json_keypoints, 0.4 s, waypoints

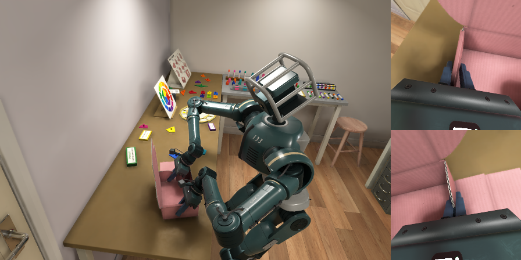R 471 -98 24, 60 3 -80, 4 -100 0, 2. L 441 130 43, 58 15 -80, 6 -99 -14, 19. Base. Camera 494 873 916, -12 -84 -52, -99 11 5
{"right": {"points": [399.1, -101.8, 120.3, 470.7, -87.1, 24.4, 471.6, -109.4, 24.3]}, "left": {"points": [371.5, 111.2, 138.9, 442.0, 110.5, 39.9, 439.6, 148.6, 45.4]}, "base": [0.0, 0.0, 0.000]}

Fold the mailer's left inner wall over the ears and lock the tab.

{"right": {"points": [397.6, -103.2, 111.2, 471.2, -89.6, 16.9, 472.1, -109.7, 16.8]}, "left": {"points": [371.5, 130.0, 141.5, 442.4, 117.9, 44.5, 440.7, 144.7, 43.6]}, "base": [0.0, -0.1, 0.000]}
